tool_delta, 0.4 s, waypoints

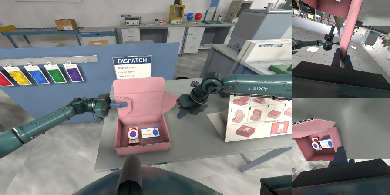R 159 408 324, -30 95 9, 95 29 10, 0. L -105 368 369, 99 0 10, -10 3 99, 9. Base. Head -6 42. Camera 1359, 0 67 74, 100 0 0

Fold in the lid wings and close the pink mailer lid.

R559530469516487503501 L501501500500501500491 B500500500
